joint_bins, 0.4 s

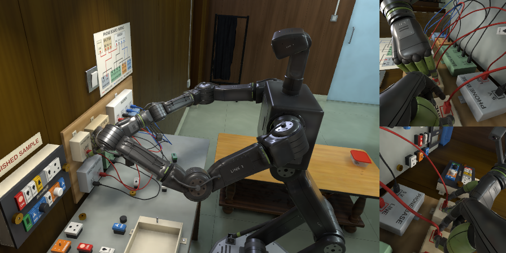R joints 82 4 -87 64 31 -25 -21, 694 133 240, 93 2 -37, -1 100 2, 1, tips 16 34 123, 16 58 126, 7 44 68, -10 41 60, -21 40 55. L joints 61 23 -17 61 68 -73 -102, 707 223 237, 75 -4 -66, 4 100 -1, 19, tips 16 -23 124, 15 -70 126, 6 -43 74, -10 -40 66, -21 -39 59. Torso joints 420. Base. Camera 241 997 794, 13 -88 -46, -98 -17 5

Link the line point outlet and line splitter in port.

130 127 124 120 135 135 124 0 129 132 127 129 124 126 128 128 128 128 128 128 128 128 128 128 128 128 128 128 128 128 50 128 128 128 128 128 128 128 128 128 128 128 128 128 128 128 128 128 128 128
